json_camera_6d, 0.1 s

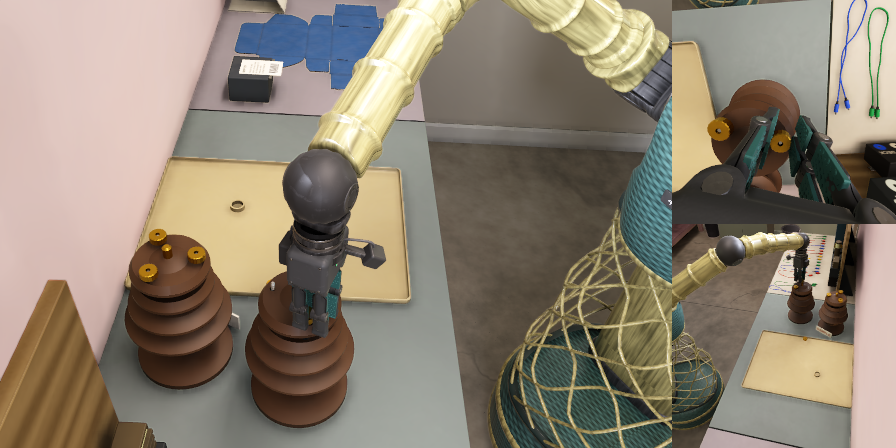R -28 124 886, -5 73 68, -37 62 -69, 25. Base. Camera 1765, 5 -72 -69
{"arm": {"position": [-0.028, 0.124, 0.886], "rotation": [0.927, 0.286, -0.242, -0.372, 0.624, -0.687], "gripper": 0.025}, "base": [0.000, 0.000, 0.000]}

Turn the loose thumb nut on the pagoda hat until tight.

{"arm": {"position": [-0.032, 0.128, 0.882], "rotation": [0.640, 0.548, -0.538, -0.767, 0.413, -0.491], "gripper": 0.017}, "base": [0.000, 0.000, 0.000]}
